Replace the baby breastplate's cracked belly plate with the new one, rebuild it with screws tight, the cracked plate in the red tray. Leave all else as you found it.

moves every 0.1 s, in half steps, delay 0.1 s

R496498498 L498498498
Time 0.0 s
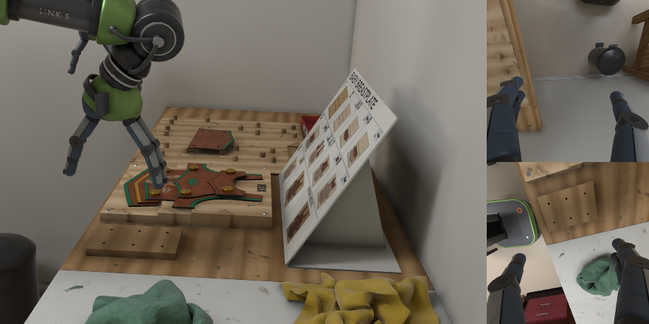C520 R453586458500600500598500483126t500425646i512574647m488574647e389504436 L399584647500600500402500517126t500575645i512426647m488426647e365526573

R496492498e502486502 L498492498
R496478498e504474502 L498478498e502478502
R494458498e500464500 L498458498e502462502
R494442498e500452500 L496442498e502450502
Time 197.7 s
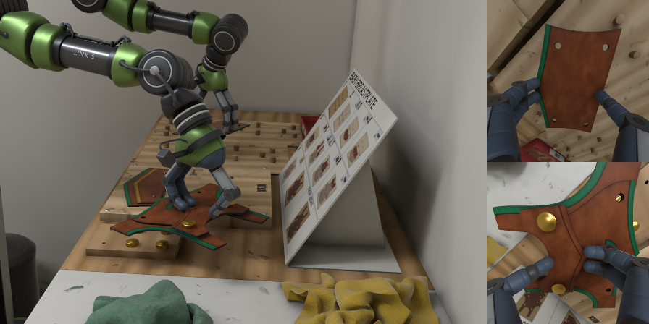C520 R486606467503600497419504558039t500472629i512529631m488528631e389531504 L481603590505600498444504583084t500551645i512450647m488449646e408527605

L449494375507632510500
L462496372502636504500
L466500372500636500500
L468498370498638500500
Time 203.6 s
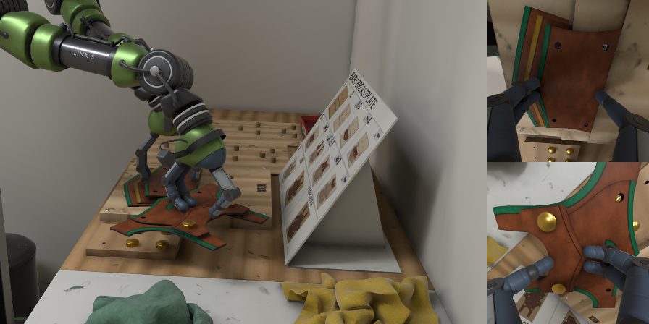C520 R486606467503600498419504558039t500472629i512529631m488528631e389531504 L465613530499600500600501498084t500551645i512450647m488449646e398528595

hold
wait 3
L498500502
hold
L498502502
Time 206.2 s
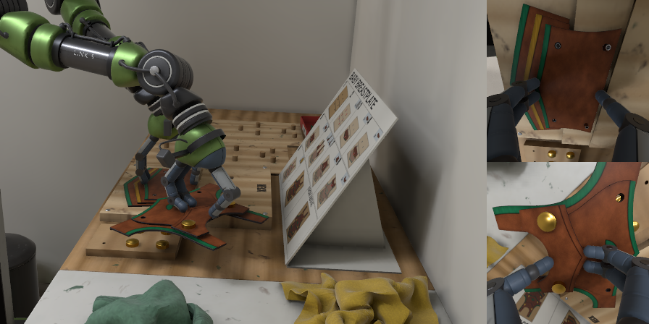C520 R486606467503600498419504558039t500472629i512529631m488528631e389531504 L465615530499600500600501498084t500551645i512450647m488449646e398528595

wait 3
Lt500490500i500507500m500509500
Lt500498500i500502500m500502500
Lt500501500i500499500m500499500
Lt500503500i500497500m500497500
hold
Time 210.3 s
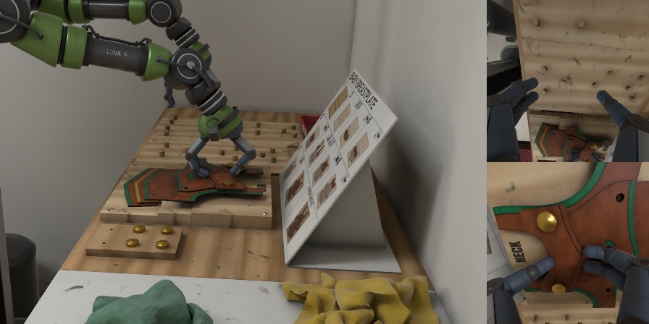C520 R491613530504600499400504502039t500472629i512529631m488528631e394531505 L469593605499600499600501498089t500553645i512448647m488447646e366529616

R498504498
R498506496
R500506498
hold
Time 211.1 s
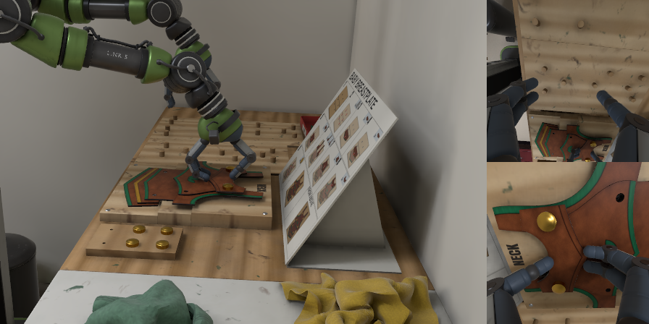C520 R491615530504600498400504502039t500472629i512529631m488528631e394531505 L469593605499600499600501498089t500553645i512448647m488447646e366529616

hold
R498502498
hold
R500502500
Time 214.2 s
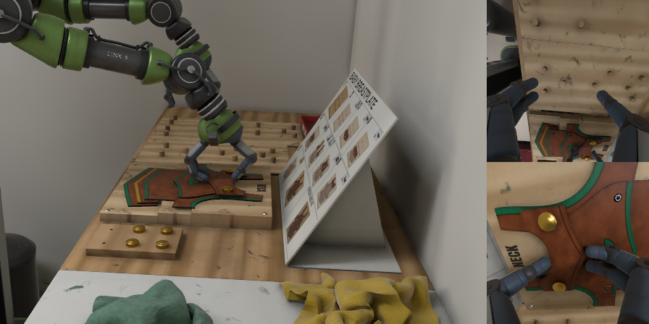C520 R491614529503600499400503505047t500468629i512532630m488531631e393531504 L469593605499600499600501498089t500553645i512448647m488447646e366529616

R444482401502540504500
R433494380500546502500
R428498370500550500500
R428498368498550500500
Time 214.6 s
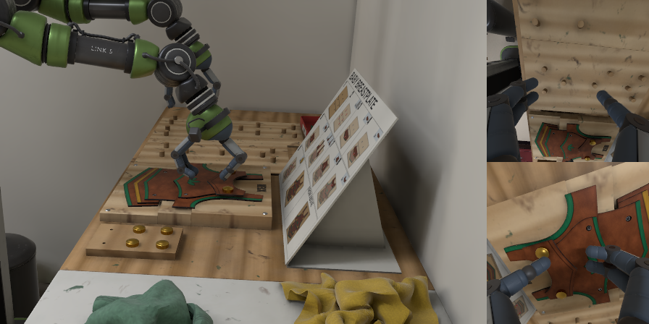C520 R481611511500600501405500531047t500468629i512532630m488531631e382531502 L469593605499600499600501498089t500553645i512448647m488447647e366529616

R428500370498550500500
R428500370498550500500
R426500370498550500500
R426500368498550500500
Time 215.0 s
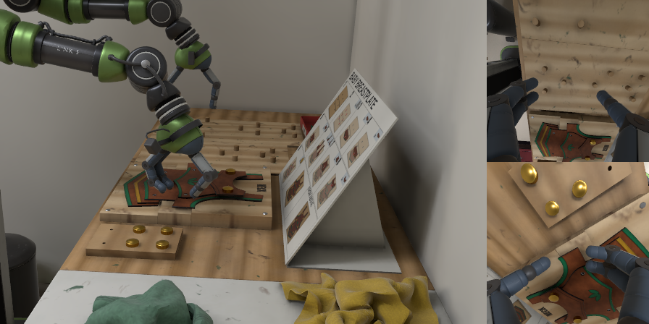C520 R469611489501600501418500557047t500468629i512532630m488531631e372529505 L469593605499600499600501498089t500553645i512448647m488447646e366529616

R429502374498548500500
R435506386498544500500
R451514413498538500500
R471528448498528500500
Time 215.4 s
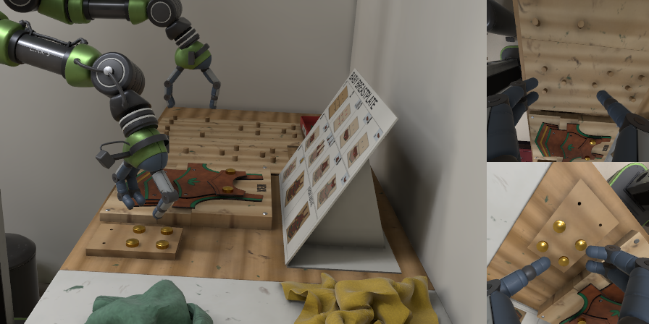C520 R459611471501600501433500574047t500468629i512532630m488531631e369529511 L469593605499600499600501498089t500553645i512448647m488447646e366529616

R489530477498518500500
R498522492
hold
R498502500
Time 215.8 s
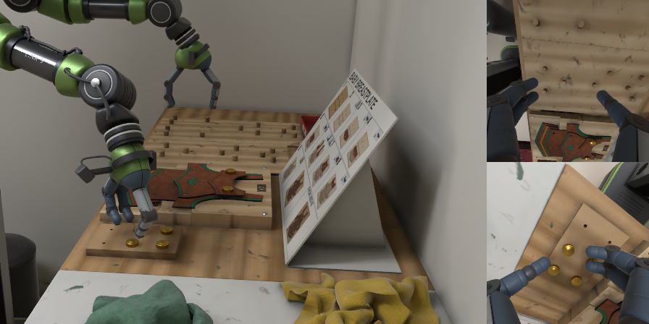C520 R457615467501600500441500581047t500468629i512532630m488531631e371529511 L469593605499600499600501498089t500553645i512448647m488447646e366529616

hold
hold
hold
R500506500t500504500i500496500m500496500
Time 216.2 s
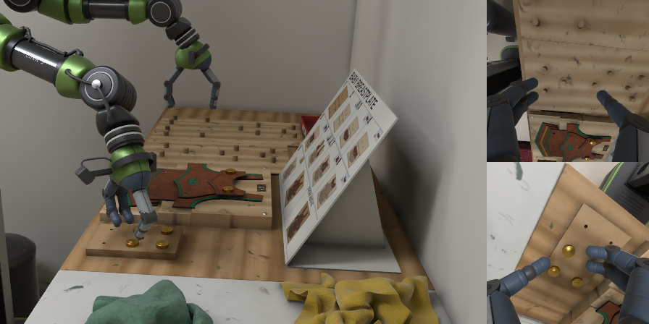C520 R457616467501600500441501581047t500468629i512532630m488531631e371529511 L469593605499600499600501498089t500553645i512448647m488447646e366529616

R500512500t500511500i500488500m500489500
R500516500t500502500i500498500m500498500
R498518500500500502500t500502500i500498500m500498500
R498518500t500502500i500498500m500498500
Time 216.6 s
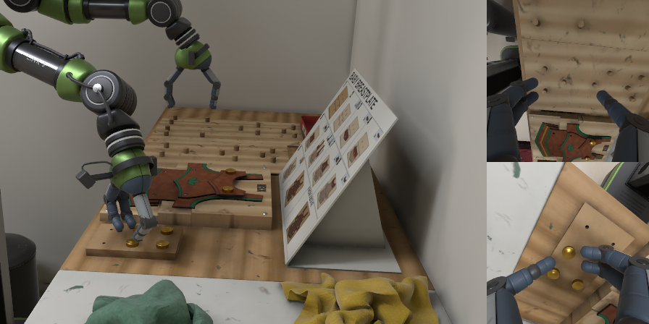C520 R457618467500600500441500581036t500473629i512527630m488526631e372529511 L469593605499600499600501498089t500553645i512448647m488447646e366529616

R498518500t500506498i500496499m500495498
R498518500t500503500i500497500m500497500
R498518500i500499500m500499500
R498518500t500503499i500497499m500497499
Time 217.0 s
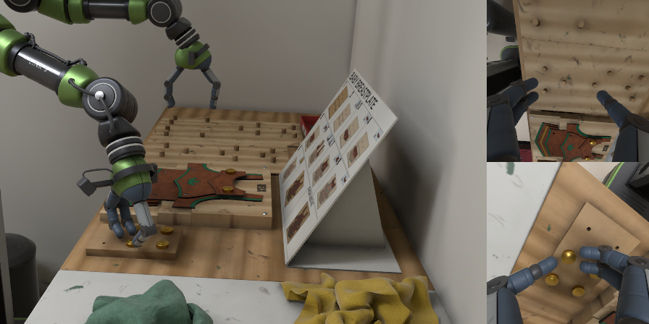C520 R457622467500600500441500581029t500477629i512523630m488523630e374529510 L469593605499600499600501498089t500553645i512448647m488447646e366529616

R498518500t500502500i500497500m500497500
Ri500498500m500498500
R496510502t500505499i500496499m500496499
Rt500508497i500494498m500494498
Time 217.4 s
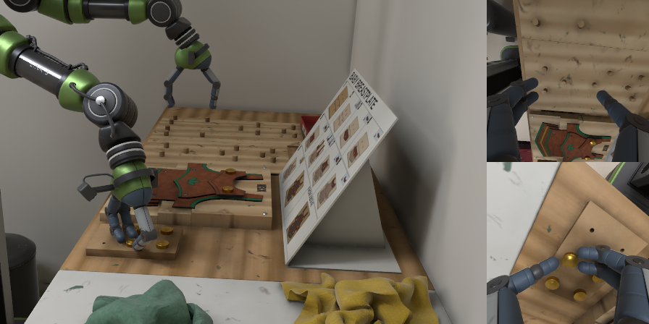C520 R457622466501600499441501581023t500480627i512520630m488520630e374530510 L469593605499600499600501498089t500553645i512448647m488447646e366529616

Rt500508497m500494498
Rt500505499i500496499m500495499
Rt500500501i500500501m500499501
R498506500t500503500i500498501m500496500
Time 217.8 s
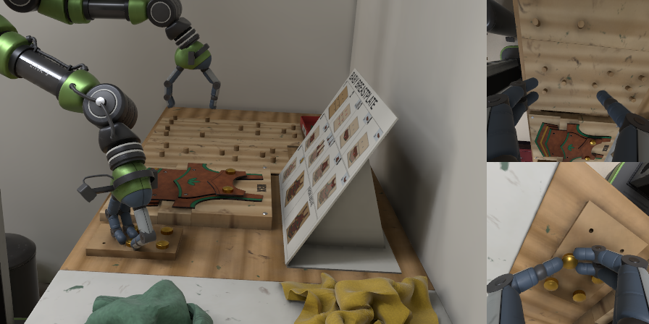C520 R457623467500600500441500581014t500485626i512515628m488517628e374530510 L469593605499600499600501498089t500553645i512448647m488447646e366529616

R498508500t500509496i500494498m500491497
Rt500512493i500491496m500488495
R498510500
Rt500512493i500491496m500487495
Rt500511494
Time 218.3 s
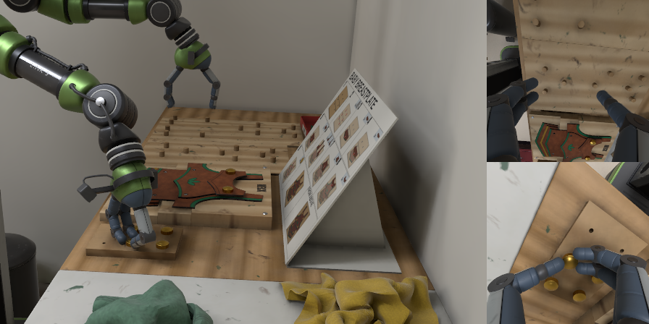C520 R457623467500600500441500581012t500487624i512515628m488517628e375530510 L469593605499600499600501498089t500553645i512448647m488447647e366529616

Rt500511495
hold
hold
hold
R496508500
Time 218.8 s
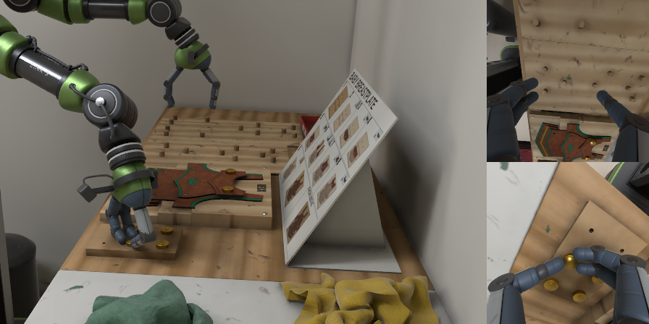C520 R457623467500600500441500581012t500487625i512515628m488517628e375530510 L469593605499600499600501498089t500553645i512448647m488447646e366529616

R496506500
R496500500
R496494500
R496486500
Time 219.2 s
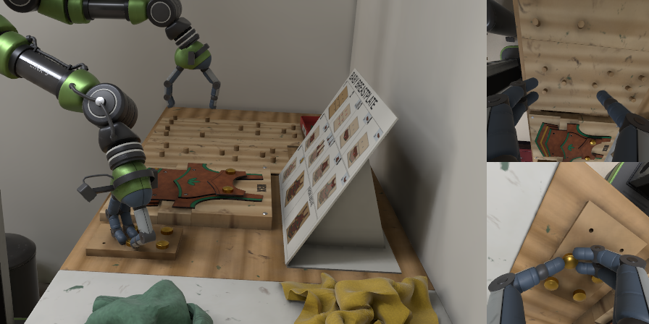C520 R457622467500600500441500581011t500488625i512515629m488517629e374530510 L469593605499600499600501498089t500553645i512448647m488447647e366530616

R498478500t500510495i500490495m500486493
R498470502t500508496
R498466502500498500500t500505498i500492495m500487492
R500466508500496500500t500501501i500495497m500490494
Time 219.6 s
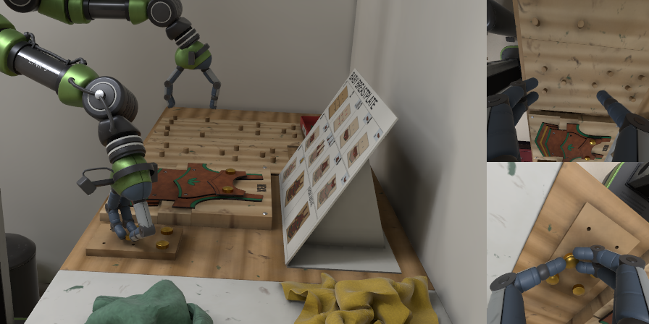C520 R457619467500600500441500581010t500489624i512515629m488517630e373529510 L469593605499600499600501498089t500553645i512448647m488447646e366530616

R505466518500492500500t500500502m500491495
R512468535500484500500t500501501i500496498
R521470555500474500500t500503499i500497498m500493495
R528476572500466500500i500499499m500493496
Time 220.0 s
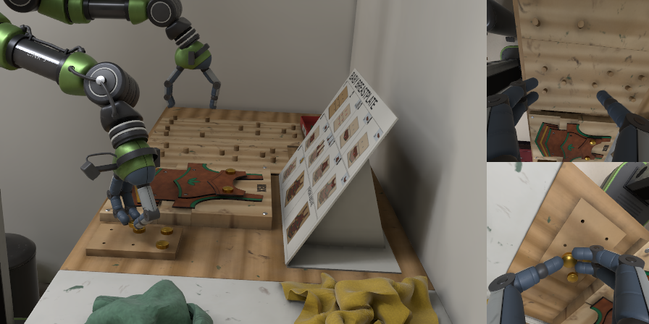C520 R459613471500600500435500576012t500485628i512514629m488516630e370529510 L469593605499600499600501498089t500553645i512448647m488447646e366529616

R533480586500460498500m500494496
R533488592500458500500
R536492594502456500500t500505497i500498499m500493496
R538496594502456500500t500506496i500497498m500492495
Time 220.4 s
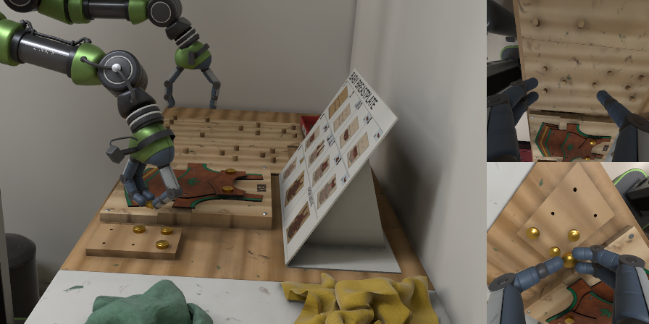C520 R465611488500600499417500556012t500486627i512514629m488517630e369529506 L469593605499600499600501498089t500553645i512448647m488447646e366529616

R538498594502456500500t500507496m500491495
R536500594502456500500t500508497i500495498m500489495
R533502592502458500500t500508497i500494498
R531506584502462498500m500489494
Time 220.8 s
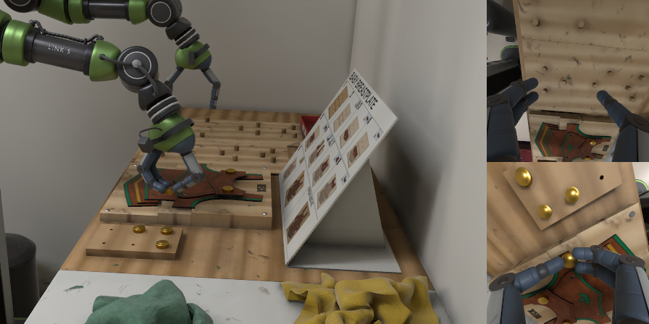C520 R472611504500600499406500533011t500487627i512514629m488517631e372529502 L469593605499600499600501498089t500553645i512448647m488447646e366529616

R526508571502468498500
R519514551502476500500t500506497i500496497m500490494
R512516531502486500500t500505498i500496498m500491495
R505520514t500504499i500497498
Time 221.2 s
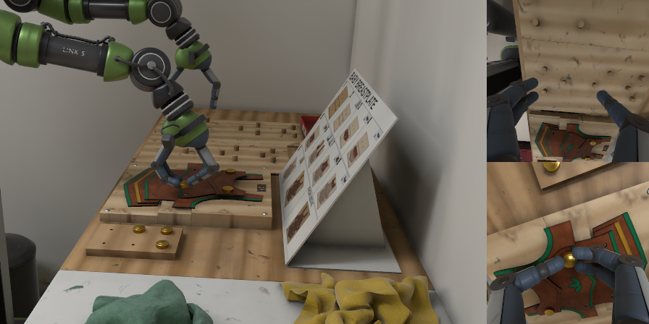C520 R475613512500600500402500521011t500487627i512514630m488517631e377530501 L469593605499600499600501498089t500553645i512448647m488447646e366529616

R500520506t500503499
R498516502i500498499m500492495
R498512500
Ri500499499
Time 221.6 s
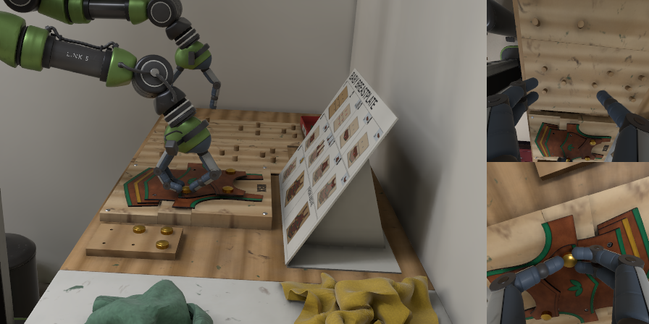C520 R475616512500600500402500520012t500486628i512514629m488516630e378530501 L469593605499600499600501498089t500553645i512448647m488447646e366529616

Rt500503499m500493496
Rm500492496
Rt500505498i500498500
Rm500491495
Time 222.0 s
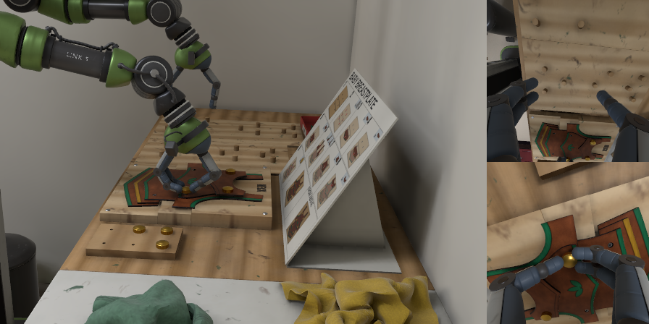C520 R476616512500600500402500521012t500486628i512514629m488517630e378530501 L469593605499600499600501498089t500553645i512448647m488447646e366529616

Rt500505497
hold
hold
R498500498
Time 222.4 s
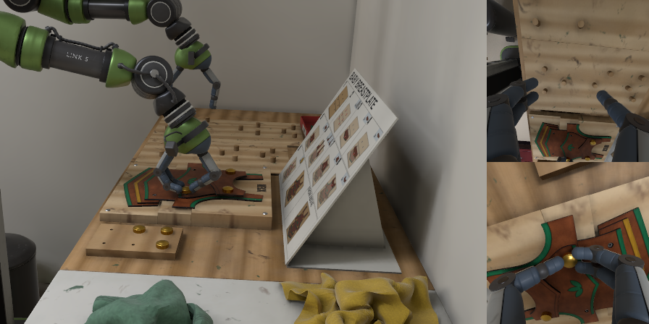C520 R475616512500600500402500521012t500486627i512514629m488517630e378530501 L469593605499600499600501498089t500553645i512448647m488447647e366529616

Rt500505498
R496500496i500497499
hold
R496502496
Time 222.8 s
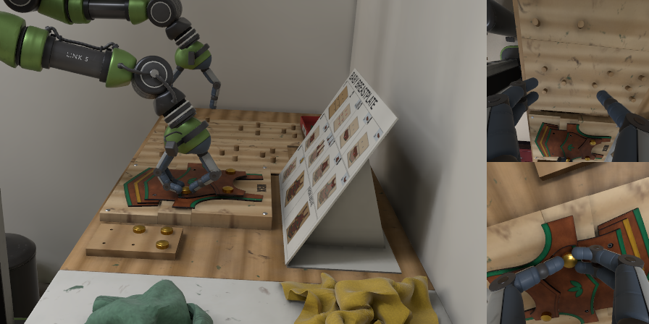C520 R475616512500600500402500521012t500486627i512514630m488516630e378530501 L469593605499600499600501498089t500553645i512448647m488447647e366530616

R498502498
R498502498
hold
Rt500504499i500499499m500492495
Rt500503499
